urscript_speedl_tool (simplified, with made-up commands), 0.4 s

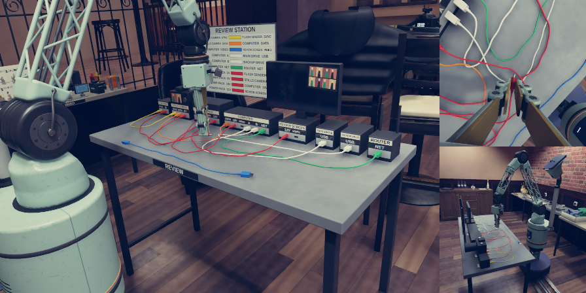R -88 389 1211, 1 100 -3, -21 -2 -98, 10. Base. Camera 466, -3 36 93, 100 8 0

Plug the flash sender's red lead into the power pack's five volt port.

speedl(in_tool([-0.111, -0.227, 0.002, -0.01, 0.00, -1.36]), a=5)
rq_move(254)
set_base([0.000, 0.000, 0.000])
